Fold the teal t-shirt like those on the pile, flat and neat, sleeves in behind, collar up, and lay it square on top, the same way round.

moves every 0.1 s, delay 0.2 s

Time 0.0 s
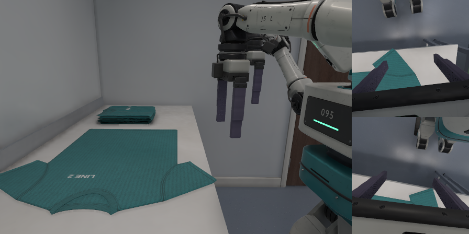C515 R569537460500600500506500400128e615484517 L535544392500600500506500400128e578490331

hold
R500498500 L500498500
R500494500e500494500 L500494500e500494500
R500488500e500487500 L500488500e500487500
R500483500e500482500 L500483500e500482500
R500478500e500480499 L500478500e500480500
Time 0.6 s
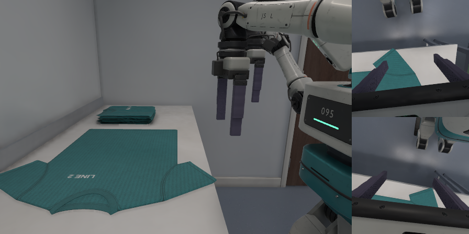C515 R569536460500600500506500400128e615483517 L535543392500600500506500400128e578489331

R500475500e500479499 L500475500e500479501
R500476500e500479499 L500476500e500479501
R500479500e500479499 L500479500e500479500
R500481500e500480500 L500480500e500479500
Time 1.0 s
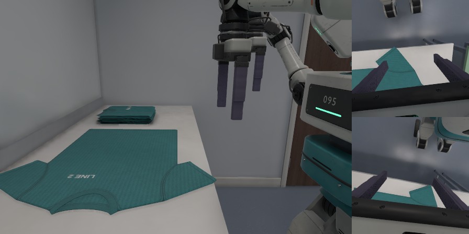C515 R569525459500600500506500400128e615474517 L535531392500600500506500400128e578480332

R500481500e500480500 L500480500e500480500
R500480500e500480500 L500480500e500480500
R500481500e500480500 L500482500e500480499
R500480500e500480500 L500480500e500480500
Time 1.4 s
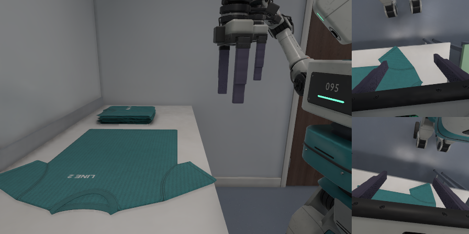C515 R569517460500600500506500400128e615465517 L535523392500600500506500400128e578471332

R500480500e500480500 L500480500e500480500
R500481500e500480500 L500481500e500480500
R500481500e500480500 L500481500e500480500
R500480500e500480500 L500480500e500480500
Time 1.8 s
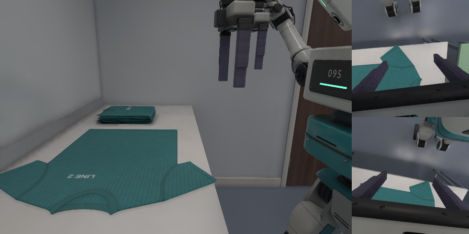C515 R569507459500600500506500400128e615456517 L536513392500600500506500400128e578462332

R500480500e500480500 L500480500e500480500
R500482500e500481501 L500482500e499481499
R500486500e499482502 L500486500e499482498
R500491500e499488502 L500492500e499487498
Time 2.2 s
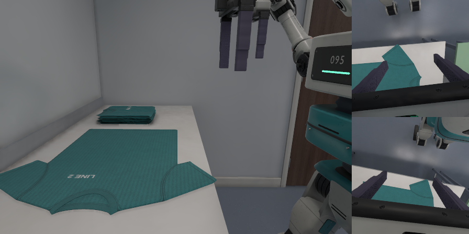C515 R569498459500600500506500400128e615447517 L536504392500600500506500400128e578453332

Re500495501 L500497500
hold
hold
hold
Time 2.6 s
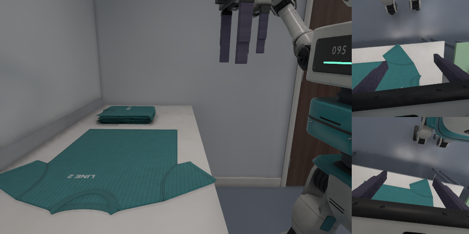C515 R569495459500600500506500400128e615442517 L536502392500600500506500400128e578447331

L500499500
B500500499
B500500495
B500500487
B500500478
R501500501 B500500470
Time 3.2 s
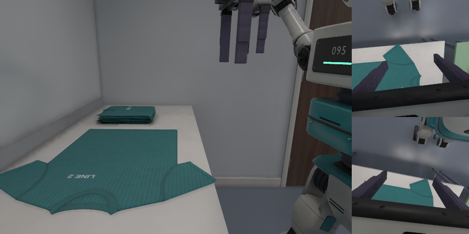C515 R569495460500600500505500400128e616442517 L535501392500600500505500400128e578447332

L500500501 B500500463
B500500456
B500500450
B500500444
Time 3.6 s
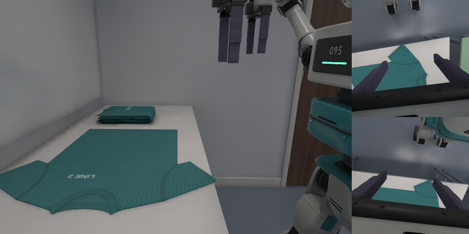C515 R575495466500600500497500400128e626442520 L535501402500600500496500400128e571447338

B500500438
B500500433
L500499501 B500500428
R501500501 B500500425
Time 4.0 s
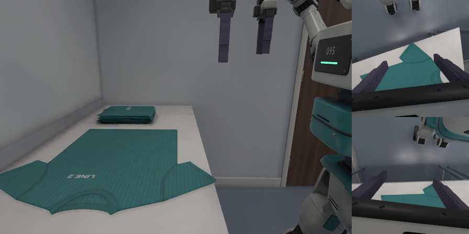C515 R584495476500600500482500402128e646442521 L535501419500600500482500402128e561447352

B500500423
B500500421
B500500420
B500500420
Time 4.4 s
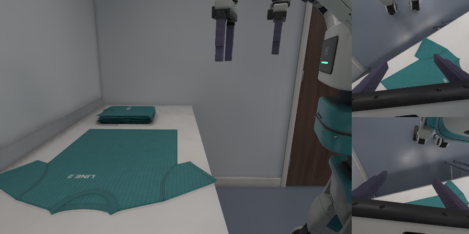C515 R605495490500600500457500410128e673442518 L543501447500600500457500410128e551447373

B500500420
B500500422
B500500425
B500500428
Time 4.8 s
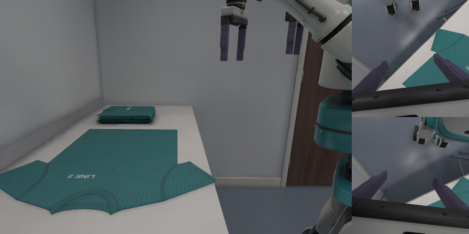C515 R627495497500600500436500423128e700442507 L556501471500600500436500423128e546447398

B500500431
B500500436
B500500441
R499500500 B500500447
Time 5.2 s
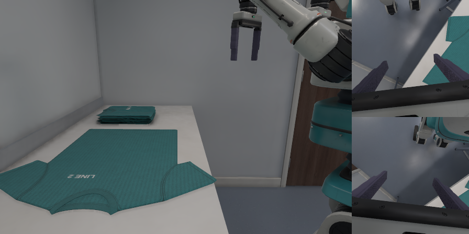C515 R646495498500600500422500437128e722442492 L571501487500600500422500438128e547447420

B500500454
B500500461
L499500499 B500500468
B500500476
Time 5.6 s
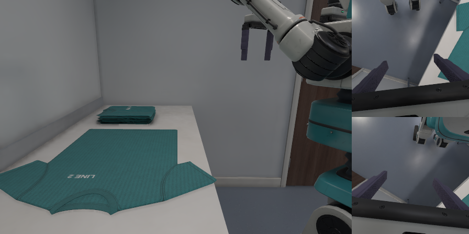C515 R664495497500600500411500454128e735442478 L588501500500600500411500454128e550447436

R499500500 B500500484
B500500492
B504500498
B513500500
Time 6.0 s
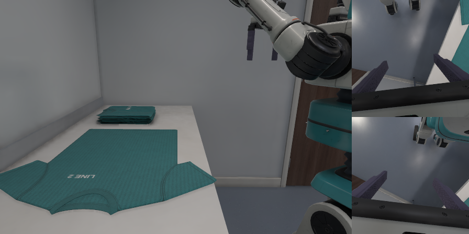C515 R671495495500600500408500461128e740442471 L596501504500600500408500461128e553447443

R499500501 L499501501 B526500500
B539500500
B549500500
B555500499
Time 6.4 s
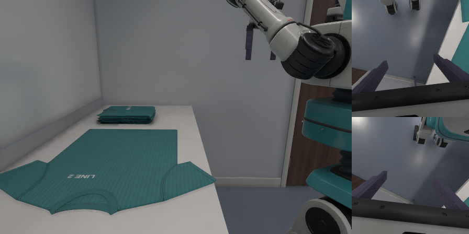C515 R669495499500600501408500461128e738442476 L594501509500600500408500461128e551447449

B559500499
B561500499
B560500499
B555500499
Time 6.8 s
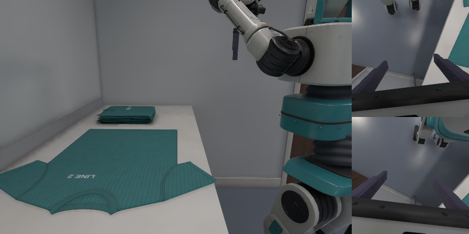C515 R661495519500600500408500461128e729442498 L586501528500600500408500461128e541447471

B548500500
B539500500
B528500499
B515500499
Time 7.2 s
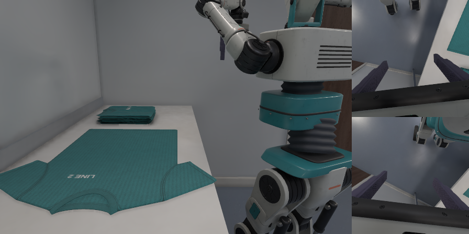C515 R650495545500600500408500462128e719442521 L575502555500600500408500462128e532447495

B504500502
B499500508
B499500516
B500500524
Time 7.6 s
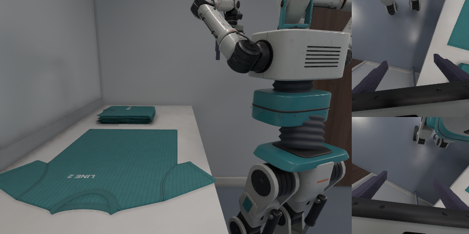C515 R647495553500600500408500461128e716442528 L572502562500600500408500462128e529447502

L498501501 B500500532
R499500500 B501500541
B501500548
B500500554
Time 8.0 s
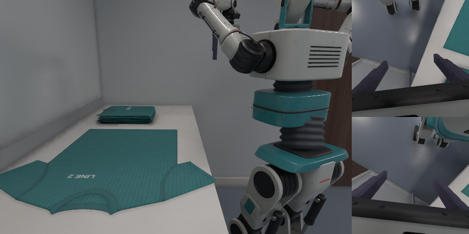C515 R640495554500600500411500455128e712442534 L565501558500600500411500455128e526447495

B500500560
B500500566
R499500500 B500500571
L499500499 B500500574
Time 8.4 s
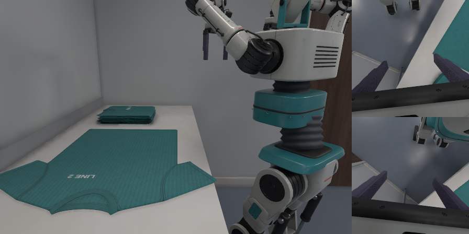C515 R625495556500600500419500441128e698442549 L550501547500600500419500441128e522447479

B500500577
B500500578
B500500579
B500500579
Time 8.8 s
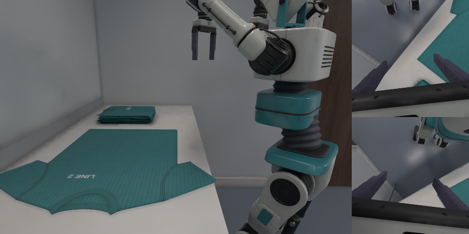C515 R606495555500600500433500426128e676441564 L534501531500600500433500426128e521447455

B500500578
B500500576
B500500573
B500500569
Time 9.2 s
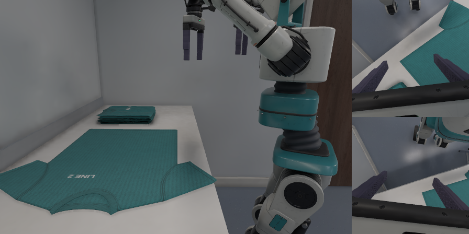C515 R584495549500600500453500412128e650441575 L520501508500600500453500412128e526447431

B500500565
B500500559
L500500501 B500500552
B500500546
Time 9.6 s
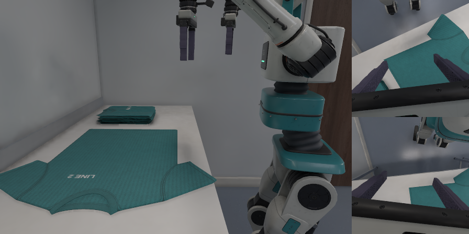C515 R566495538500600500474500403128e625441578 L513501485500600500474500403128e535447411

B500500539
R500500501 B500500530
B500500522
R501500501 B500500514
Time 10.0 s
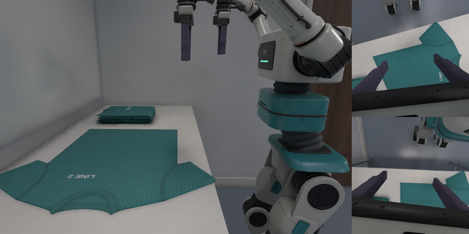C515 R554495528500600500491500400128e608441578 L510501466500600500491500400128e543447400

L500500501
hold
hold
hold
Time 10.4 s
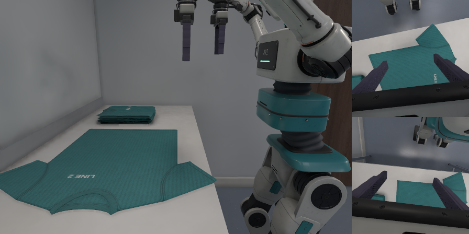C515 R551495525500600500495500400128e603442577 L510501461500600500495500400128e546447396

L500500500
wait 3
R499499501499501500500
R498499504499503501500
R496498507498505502500
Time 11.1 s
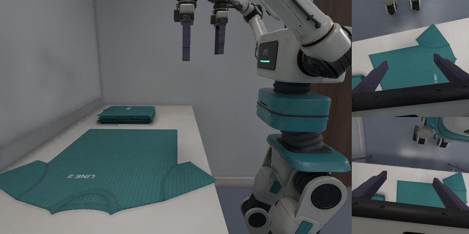C515 R551495525500600500495500400128e603442577 L510501461500600500495500400128e546447397

R495497510497507502500e508505506
R494496513495509502500e511505506
R493496515494511502500e512508508
R492496518494512503500e512511510
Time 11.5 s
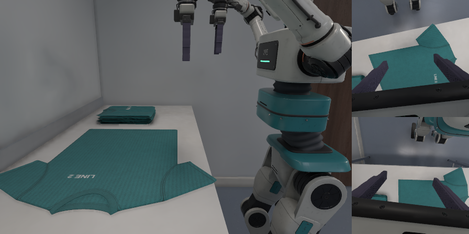C515 R549494528498600497488496401128e605443579 L510501461500600500495500400128e546447397

R491497521493514503500e513513512
R490498524492515503500e514516513
R490499526491516503500e514518513
R490501528490517502500e514521514
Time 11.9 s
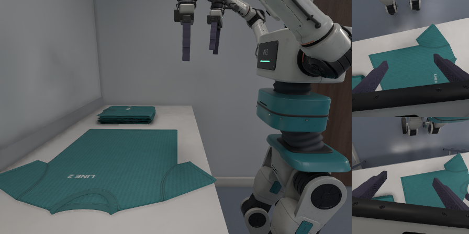C515 R546492536492599487470485406128e611448584 L510501461500600500495500400128e546447397

R490503529488518501500e513523514
R490507529487518501500e512526514
R490511529487517500500e509529514
R489514528487517499500e506530513
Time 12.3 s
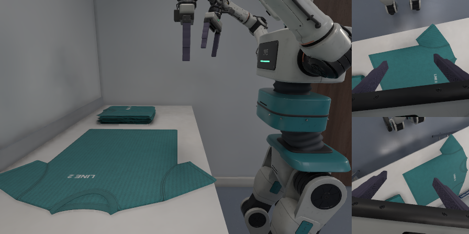C515 R541493548484595473447469421128e617458591 L510501461500600500495500400128e546447396

R487519526486517497500e503531512
R486523522485516496500e498535512
R484527518485515495500
R483531513486513494500e491533508
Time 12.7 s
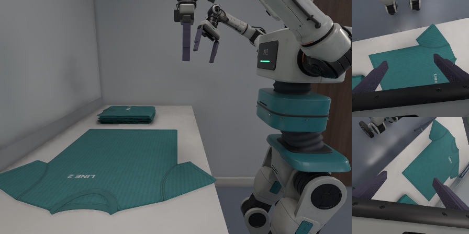C515 R536499560476588458429455446128e620472597 L510501461500600500495500400128e546447397

R481534507487511492500e486535507
R479535499487509491500e480533505
R477536493489508491500e475529502
R476537487491506490500e473528500 Le500500500
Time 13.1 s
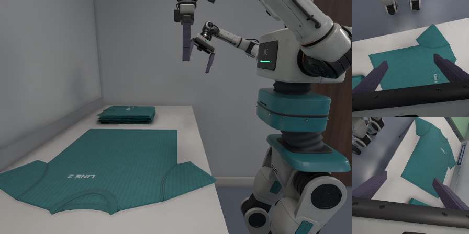C515 R529512566474578444416453474128e615489601 L511501461500600500495500400128e546447397

R475536481492505489500e469523499
R474533476495503489500e466517496
R475533473497502488500e464514493
R476531471500501489500e464510491
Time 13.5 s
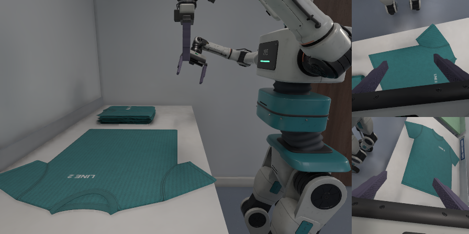C515 R518528561480572434407464489128e603501601 L510501461500600500495500400128e546447397

R478529470503500490500e464506489
R480526471505500490500e465499488
R482523473507500491500e465496486
R482520477509500492500e468491485
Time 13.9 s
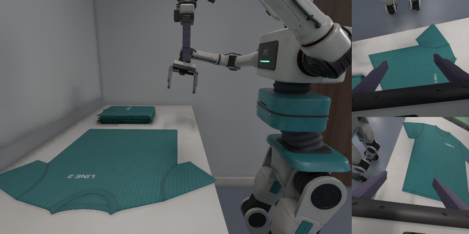C515 R507542548493574433402481490128e586506597 L510501461500600500495500400128e546447397

R483518481511501493500e469487484
R484515485513501495500e473486484
R485512489513501496500e475482484
R485509495514501497500e478481482
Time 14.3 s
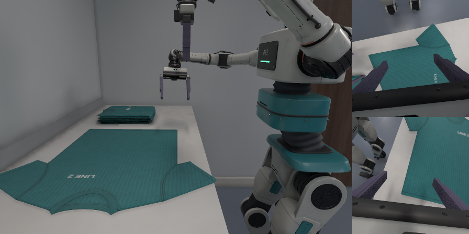C515 R499552537503583444401496489128e570502590 L510501461500600500495500400128e546447397

R485506500515502499500e480479483
R486504503515502500500e484478484
R486500506514502501500e485480484
R486497508513503501500e488482485
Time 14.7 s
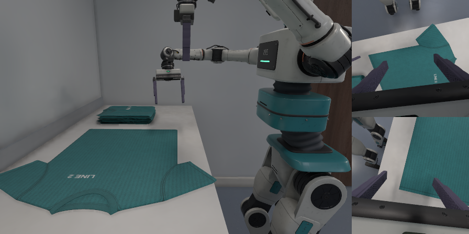C515 R493556534507591460401503490128e559494582 L510501461500600500495500400128e546447397

R487496510512503502500e489482486
R488495511512502502500e494483488
R489493511511502502500e495486489
R491493509509503502500e496486490
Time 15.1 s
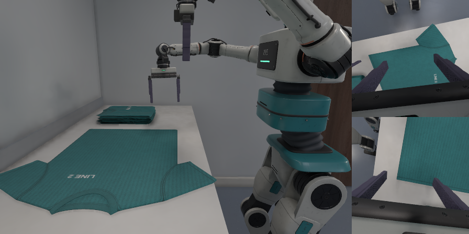C515 R486555538505598482400504495128e554485575 L510501461500600500495500400128e546447397

R493494508507502502500e497488492
R494494507505501502500e497491494
R496496505504501501500
R498498503
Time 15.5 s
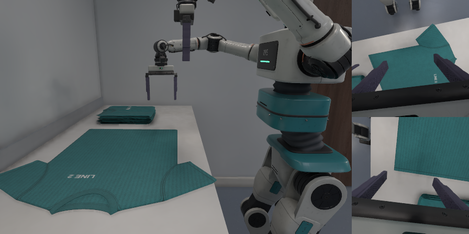C515 R482552542501600496400501499128e552479571 L510501461500600500495500400128e546448397

hold
hold
R500500500
hold
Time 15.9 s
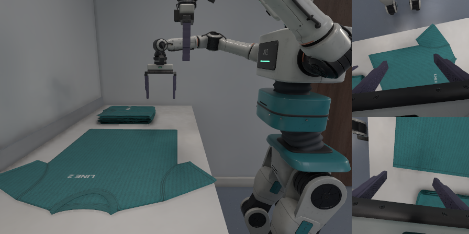C515 R481551544500600500400500500128e551478569 L510501461500600500495500400128e546447397

hold
R500501499 L499503498500501500500
R500502500501500500497 L497506495500503500497
R499504500 L495509491500505500500
R498505500 L494512489500507500493
R498507500 L493517486500509500500
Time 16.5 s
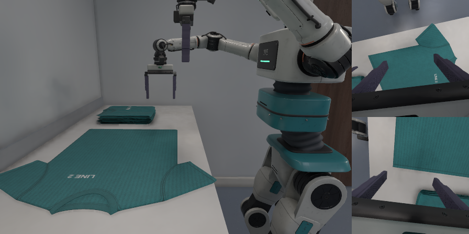C515 R481552544500600500400500500128e551478569 L510503460500600500493500400128e546448395

R498508500500500501490 L491521483500510500490
R498510500 L489524479500512500500
R498511500500500500495 L488526476500514500495e496513480
R497512500 L487528475500515500500
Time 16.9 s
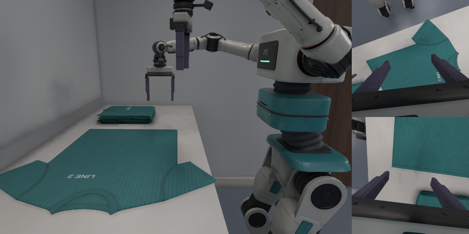C515 R480555544500600500400500500115e550479569 L507510454500600500480500402116e543452389

R497512500500500500495 L486529475500515500494
R497512500 L486529474499515500500
R497511500500501500494 L487529475500515501495
R498511500 L487529475500515501500
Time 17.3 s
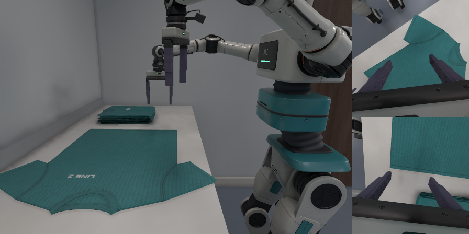C515 R479559544500600500400500500105e549482568 L502521445500600500461500408104e541460380

R498512500500500500495 L487529474500516500495e499516485
R497512500 L487529474500516500500e500515486
R497512500500500500494 L486529474500515500494e500516487
R497512500 L487530475500515500500
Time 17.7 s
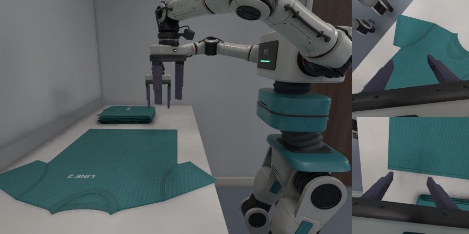C515 R478564544500600500400500501094e548484567 L496534433500600500440500420094e541468372

R497511500500500501495 L486530475500515501495
R498512500 L486529474499515501500
R498512500500500500495 L486528474499515501494
R497512500 L487529475500515500500
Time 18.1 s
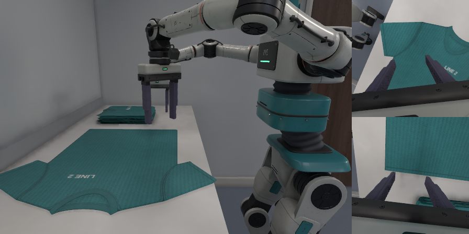C515 R476570544500600500400500501083e547487566 L489549420500600500421501439084e541476366

R497512500500500500494 L487529475500516500495
R497512500 L486529474500516501500e501513494
R497511500500500500495 L486529475500515501495
R497511500 L487529475500515500500
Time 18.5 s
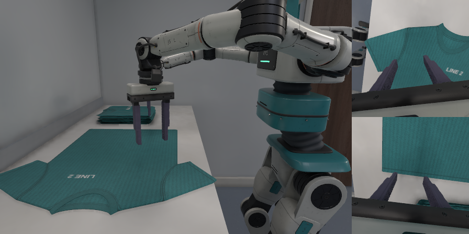C515 R475576544500600500400500501072e545490565 L483562409501600500408501460073e541484362

R497511500500500500496 L488527476500514500496
R498510500 L489524478500513501500
R498509500 L490521482500511501497
R498507501 L491517485500509501500
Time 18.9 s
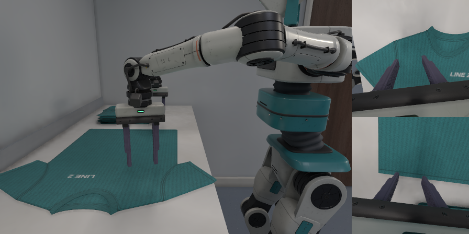C515 R474581544500600500400500501063e544494563 L477575398501600500402501482064e540491361

R499506500500500501497 L493514488499508501500
R499504500 L496510491499505500500
R500502501500500500500 L497506494500503500500
R500501500 L498503497500502501500
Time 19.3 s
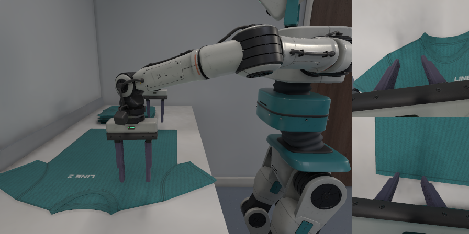C515 R473584544500600500400500501060e543496562 L473583391500600500400500497061e540496362

hold
L500500500
hold
hold
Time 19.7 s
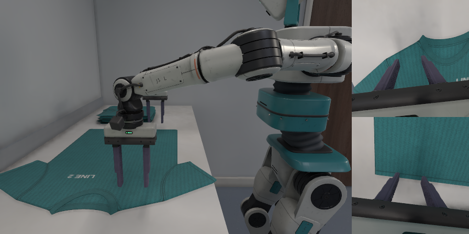C515 R473585544500600500400500501060e543496562 L472585389500600500400500501061e540497362

R500503500 L500503500
R500507500 L501507499
R501511499 L502511499
R501514498 L502514499e498503502
